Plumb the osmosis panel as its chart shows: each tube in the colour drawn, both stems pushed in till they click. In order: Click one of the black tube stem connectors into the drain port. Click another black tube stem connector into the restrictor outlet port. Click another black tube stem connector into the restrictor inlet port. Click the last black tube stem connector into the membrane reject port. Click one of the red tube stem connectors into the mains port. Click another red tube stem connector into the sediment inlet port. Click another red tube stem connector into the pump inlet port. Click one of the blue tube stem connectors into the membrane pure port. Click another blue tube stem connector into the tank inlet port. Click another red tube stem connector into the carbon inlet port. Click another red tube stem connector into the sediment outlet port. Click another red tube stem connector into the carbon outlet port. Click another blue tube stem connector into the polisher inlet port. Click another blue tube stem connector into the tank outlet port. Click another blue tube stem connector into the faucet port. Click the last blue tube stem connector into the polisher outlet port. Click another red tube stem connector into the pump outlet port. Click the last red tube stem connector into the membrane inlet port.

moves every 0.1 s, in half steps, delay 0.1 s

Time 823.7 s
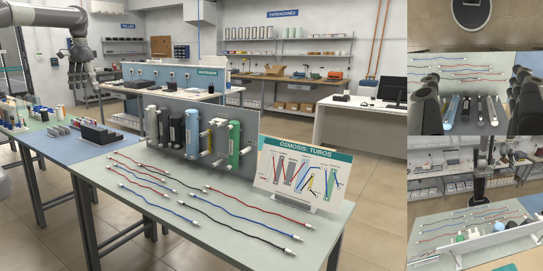C518 R370547564500600500428500570152t500408676i530590678m500590678r470590678e318487481

hold
R500496500
R500484500e500484500
R500468500e500466500
R500454500e500458500
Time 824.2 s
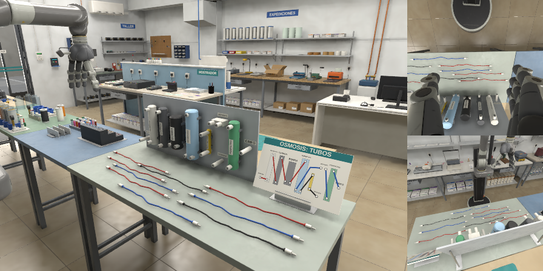C518 R371544564500600500428500570152t500408676i530590678m500590678r470590678e318486481

R500448500e502460501
R500452500e500460500
R500460500e500460500
R500462500e500460500
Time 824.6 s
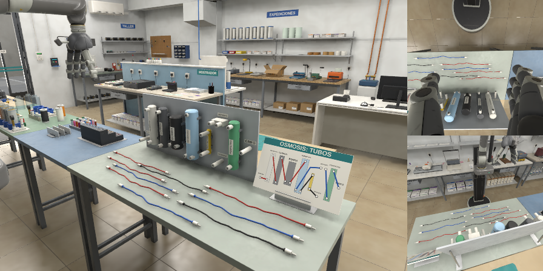C518 R370533564500600500428500570152t500408676i530590678m500590678r470590678e318477481

R501462498e500460500
R501460498e500460500
R500464500e498460499
R500476500e498462499
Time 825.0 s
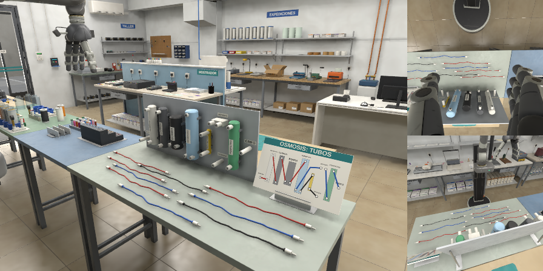C518 R371526564500600500428500570152t500408676i530590678m500590678r470590678e318468481

hold
hold
hold
hold
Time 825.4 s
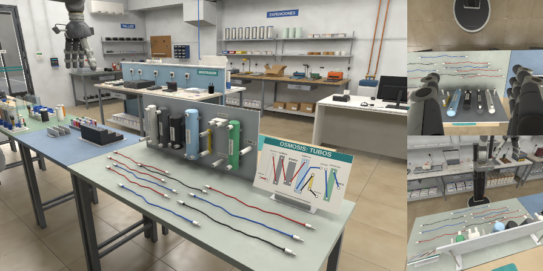C518 R371523564500600500428500570152t500408676i530590678m500590678r470590678e318463481

hold
B500500499
B500500492
B500500479
B500500466
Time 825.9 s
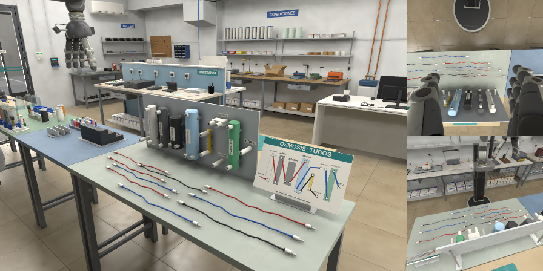C518 R372523563500600500429500571152t500408676i530590678m500590678r470590678e318463481

R504500498 B500500455
B500500445
R501500498 B500500437
B500500431
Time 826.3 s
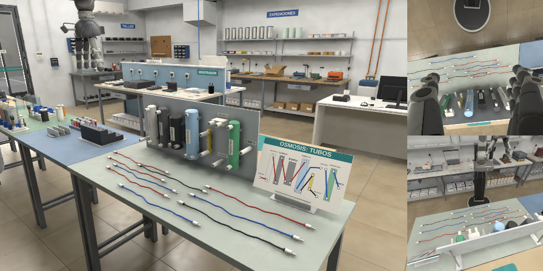C518 R388523550500600500441500580152t500408676i530590678m500590678r470590678e321463477

B500500427
R501498498 B500500425
B500500426
B500500429
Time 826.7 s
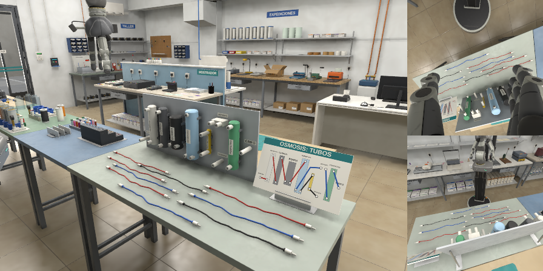C518 R407523525500600500460500592152t500408676i530590678m500590678r470590678e326463470

B500500434
B500500442
B500500451
R498500502 B500500462
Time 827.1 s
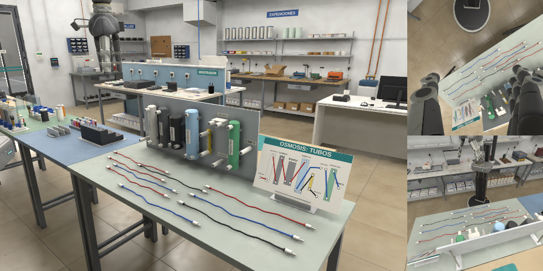C518 R419523501500600500479500598152t500408676i530590678m500590678r470590678e328463463

B500500473
B500500486
R500500504 B503500497
B511500505
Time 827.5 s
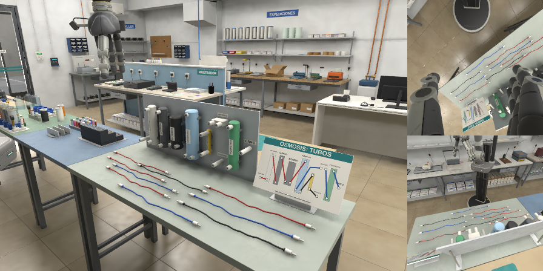C518 R422523492500600500486500599152t500408676i530590678m500590678r470590678e329463459

B523500511
B536501517
B546501521
R504502502 B554501523
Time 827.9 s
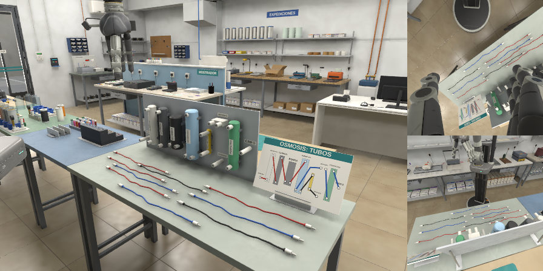C518 R431522500500600500482500598152t500408676i530590678m500590678r470590678e338463462

B559501525
B562502528
R500500502 B563502528
B561501525
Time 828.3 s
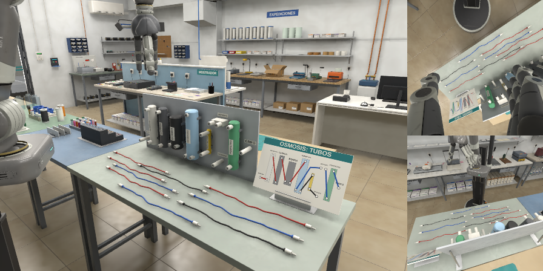C518 R453523516500600500474500596152t500408676i530590678m500590678r470590678e362463470

B556501523
B549501522
R496498498 B540501518
B529501513
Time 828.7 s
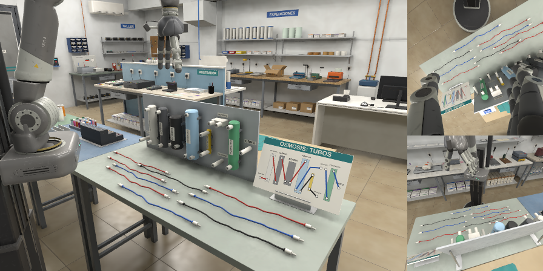C518 R472523532500600500467500594152t500408676i530590678m500590678r470590678e386463480

B518500507
hold
hold
R496498497
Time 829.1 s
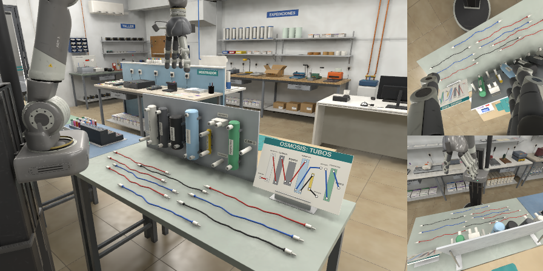C518 R477523536500600500465500594152t500408676i530590678m500590678r470590678e394463484

hold
hold
E504503
E523514
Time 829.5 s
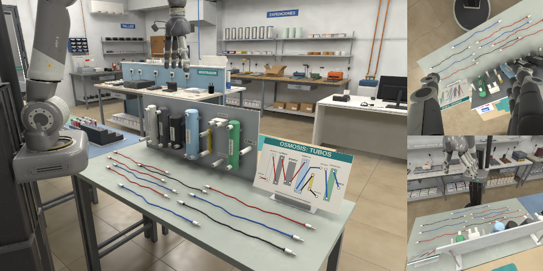C518 R477523536500600500465500594152t500408676i530590678m500590678r470590678e393463484

E550532
E573546
E576548
E557536
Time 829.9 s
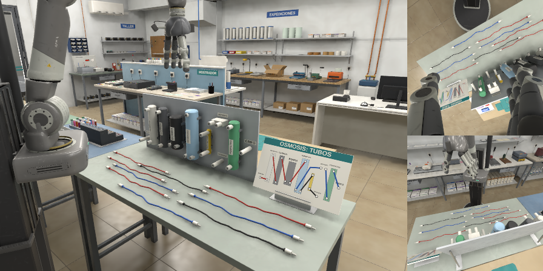C518 R477523536500600500465500594152t500408676i530590678m500590678r470590678e393463484

hold
hold
hold
hold
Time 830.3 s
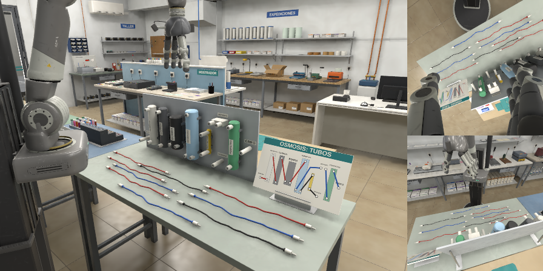C518 R477523536500600500465500594152t500408676i530590678m500590678r470590678e393463484

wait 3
Ri500504499r500504499
Ri500514494r500514494
Ri500522488r500522488
Ri500520488r500520488
Ri500516489r500516489
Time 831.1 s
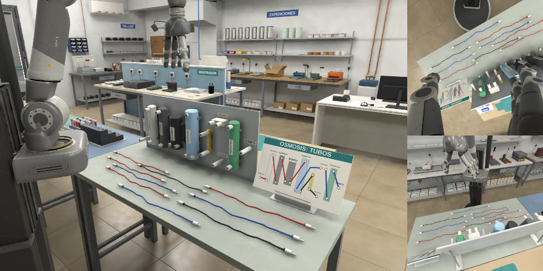C518 R477523536500600500465500594152t500408676i530603673m500590678r470603673e393463484

Ri500514489r500514489
Ri500510491r500510491
hold
Rt500502500m500499500
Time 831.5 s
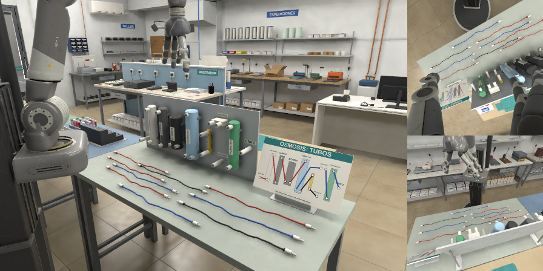C518 R477523536500600500465500594152t500407676i530622659m500590678r470622659e393463484

R498484499t500510500m500490500
R496466495t500512500i500501500m500488500r500501500
R482458471t500511499m500489499
R465460440t500509499m500490499
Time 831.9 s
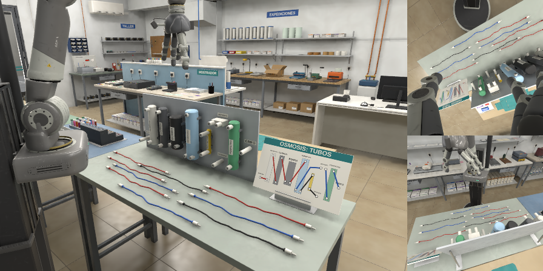C518 R476519536500600500465500594142t500416677i530625656m500581679r470625656e393463484

R458486429t500507500m500489500
R464526439t500506500m500488500
R480544463t500507500m500488500
R494540487t500507500m500488500
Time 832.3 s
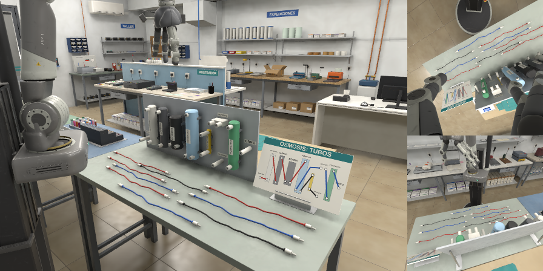C518 R468517522501600501465500594119t500425676i530625657m500568678r470625657e380461480

R499524497t500508500m500488500
Rt500508499m500488500
Rt500509499m500488497
Rt500509500m500488492
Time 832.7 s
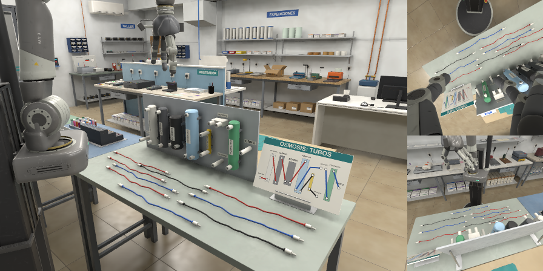C518 R468523521500600500465500594097t500433676i530625657m500553678r470625657e378460479

Rt500509500m500487486
Rt500510500m500488485
R501502498t500510500m500489490
R505504496498502499500t500511496m500490496
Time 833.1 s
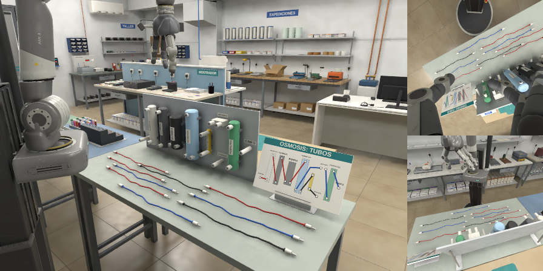C518 R468522521500600500465500594069t500443676i530625657m500536664r470625657e378460479

R508508493t500512490m500494499
R512512491498502496500t500512486m500495500
R514516487496504495500t500513486m500495500
R515520486496504495500t500510491m500495500
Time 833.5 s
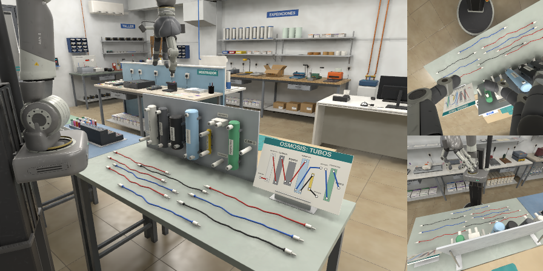C518 R469524519501600499467502594045t500459667i530625657m500526660r470625657e379460479

R520524482496504495500t500508495
R525526480494506494500t500506499
R526528478493506492500t500505500
R528532475492506491500
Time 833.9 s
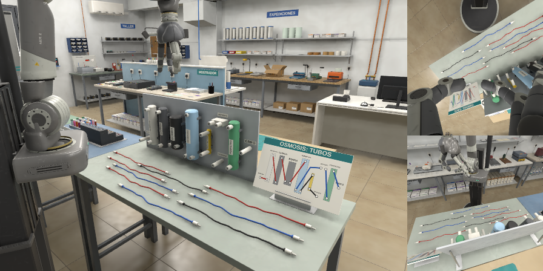C518 R474529515505600495470506595029t500470657i530625657m500522660r470625657e380461479

R529534473492506491500t500504499i500499501m500496498r500499501
R532538472493506489500t500501500i500499500m500501500r500499500
R533540471493506489500t500502500m500497499
R533542468493508489500t500505498i500497503m500492497r500497503
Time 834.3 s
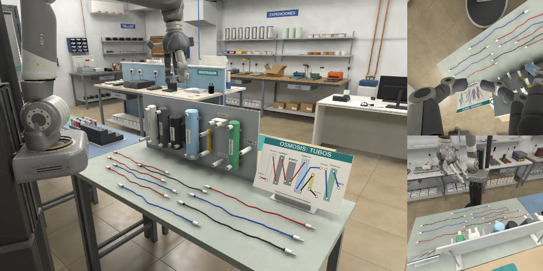C518 R481537510512599488476514596023t500474657i530624658m500520659r470624658e382461480

R535544467494508487500t500501500i500503497m500500501r500503497
R537548468495506485500t500501500m500504501
R534548469493504484500t500500501i500504496m500506502r500504496
R533550471493504484500
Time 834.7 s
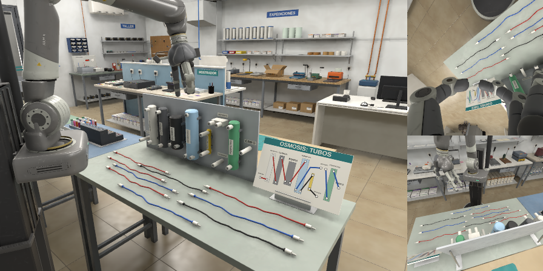C518 R489547502519597483483521596020t500476657i530622659m500519659r470622659e385461480

R532552472496504484500
R531554474497504485500
R528554475499504486500e511502509
R527556477500502484500
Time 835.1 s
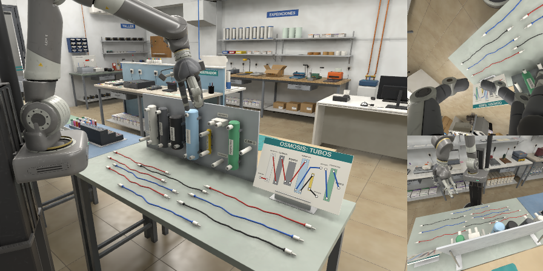C518 R496559496529593478489526596023t500476658i530625657m500522660r470625657e388462480

R524560482501500482500
R519560483503500483500
R514558487506500485500
R508560493508498486500
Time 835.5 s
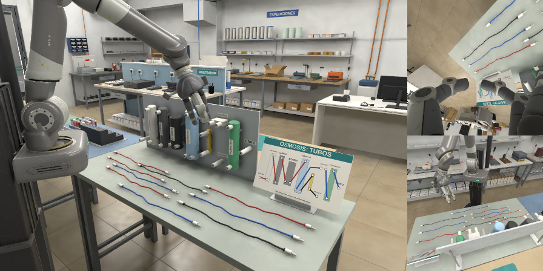C518 R502571492539589478494526596023t500476658i530625657m500522660r470625657e392462481

R504562498510496487500
R496562502512496488500
R490562506515496490500
R487558511517494491500e512504512
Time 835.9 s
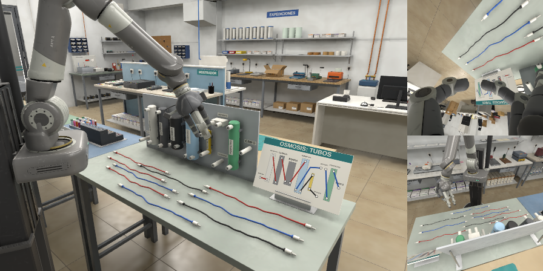C518 R503585491547587485494520598023t500476658i530625657m500522660r470625657e396463482

R492544518515488490500
R509520528510476487500
R524498535507466483500
R529486542504458481500
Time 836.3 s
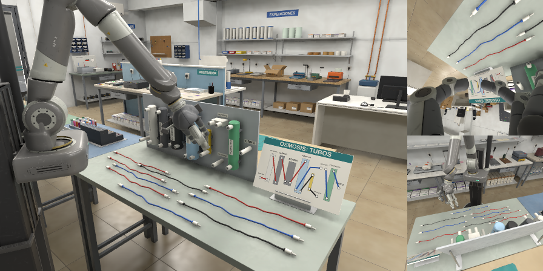C518 R503594496555584499485511598023t500476658i530625657m500522660r470625657e398464484

R523482548504454481500e504502505
R513482554503454483500e503502506
R501484554504454486500e503502506
R492484553505452487500e504502505
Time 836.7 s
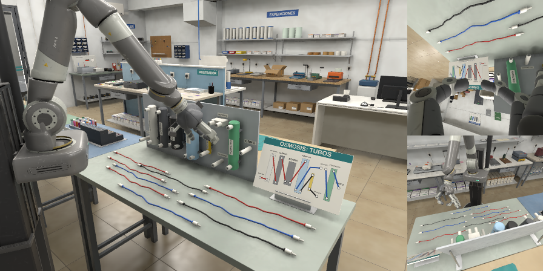C518 R508591507562576521455512589023t500476658i530625657m500522660r470625657e399465485

R483486553506452490500e505502503
R475486555505452491500e506502506
R471486562503448490500e509504508
R474486573500442488500e518508513
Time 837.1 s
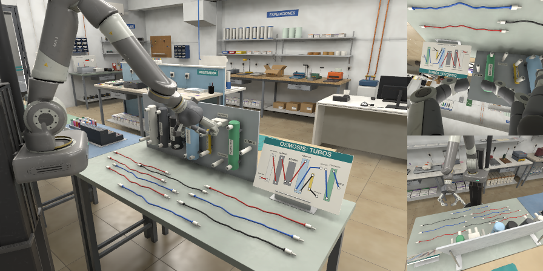C518 R504588519556570545428514568023t500476658i530625657m500522660r470625657e400465486

R477488584496436486500e528512519
R473492586495430488500e534514522
R464496578495430488500e534516522
R456500564494432490500e531516523
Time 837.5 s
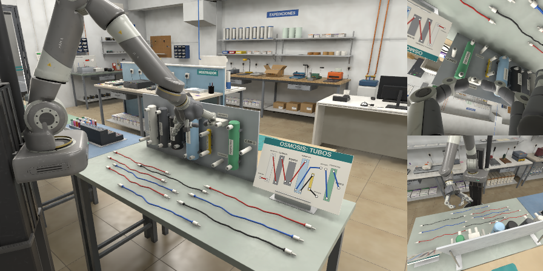C518 R497585537534567566406523526023t500476658i530625657m500522660r470625657e405467490

R449504551493432492500e531518523
R447514532490436497500
R454526503486448501500
R464534479480462502500
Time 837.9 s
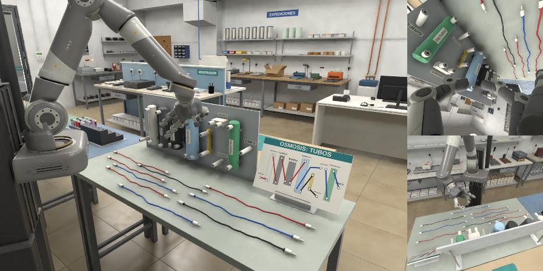C518 R485586549503570571407528475023t500476658i530625657m500522660r470625657e411471495

R475536464477474503500
R482532459476480505500
R485530459476484505500e510506506
R489528459477484503500e510506503
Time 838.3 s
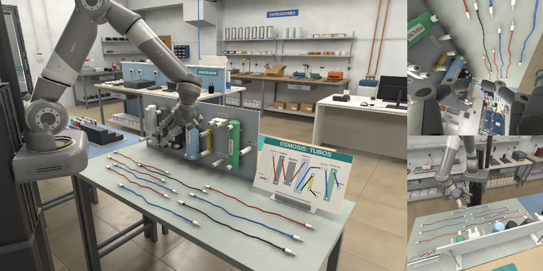C518 R479594542486581558415520451023t500476658i530625657m500522660r470625657e414473498

R492522458478484501500
R494520459480486502500
R493518464481488501500
R497516466483490502500
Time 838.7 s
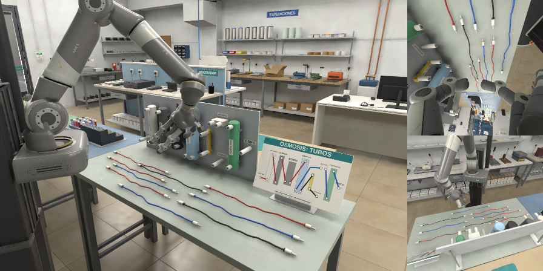C518 R476600532478588542422510439023t500476658i530625657m500522660r470625657e416475499

R499512467483490502500e506504501
R499510469486490501500
R500508472487492499500
R500506477488494500500
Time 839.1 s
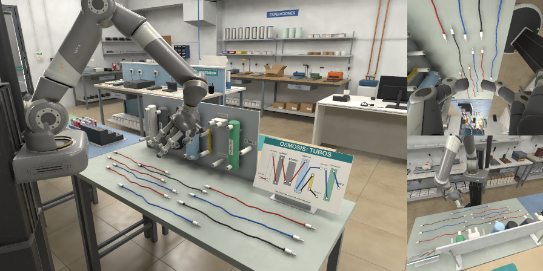C518 R476603524475592529427501432023t500476658i530625657m500522660r470625657e418476500

R499504481490494501500
R500504484493494500500
R501504487494496499500
R501502491496498500500
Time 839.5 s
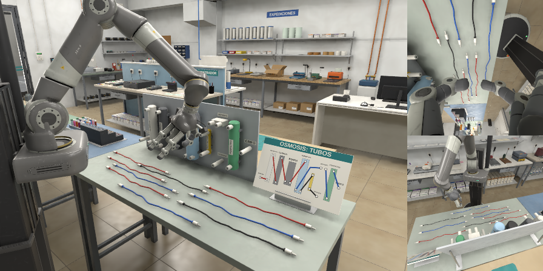C518 R476604520473594521430496428023t500476658i530625657m500522660r470625657e418476502

hold
hold
hold
R498492496
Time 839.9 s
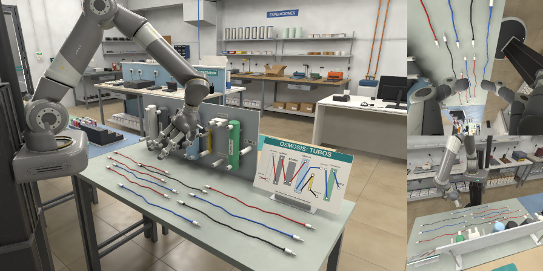C518 R476604518473594519431495428023t500476658i530625657m500522660r470625657e418476502

R496492495
R492532493
R492580493500502500500
R497604494500504500500
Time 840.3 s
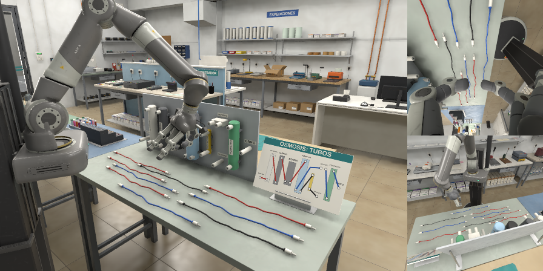C518 R475606517473594519431495428023t500476658i530625657m500522660r470625657e419477502

R497606494
R497604498e556550514
R499604502e559556514
R504604505e557562517
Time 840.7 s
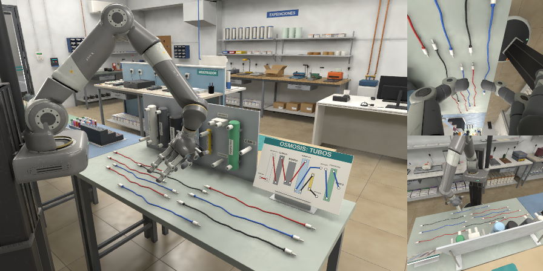C518 R474629517473594520430494429023t500476658i530625657m500522660r470625657e431487507

R506602506498498499500e554566518
R507594508
R508580507
R504558505
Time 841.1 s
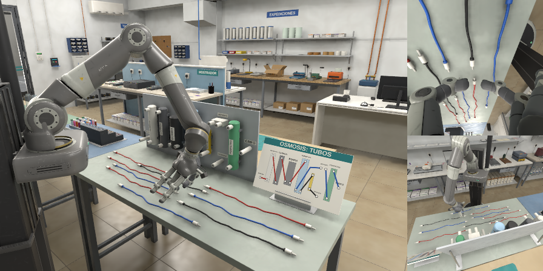C518 R475652518472594519431494428023t500476658i530625657m500522660r470625657e444502510

R502534501
R500514500
R498504499501500498500
hold
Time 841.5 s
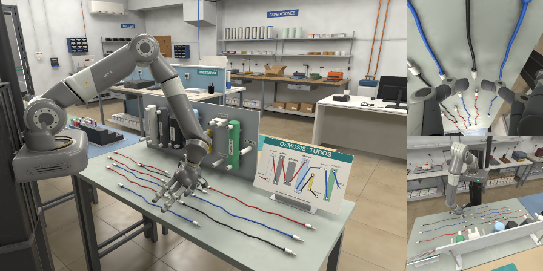C518 R476661518473594519431494428023t500476658i530625657m500522660r470625657e448509511

hold
R499510502500496500500
R497524501500494500500
R497534501500494500500
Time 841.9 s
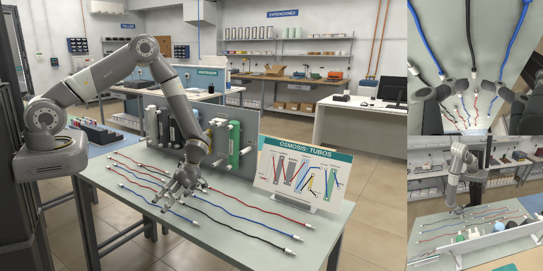C518 R475662518473594519431495427023t500476658i530625657m500522660r470625657e448509511

R500536500500496500500
R500528500
R500516500499498497500
R498506499
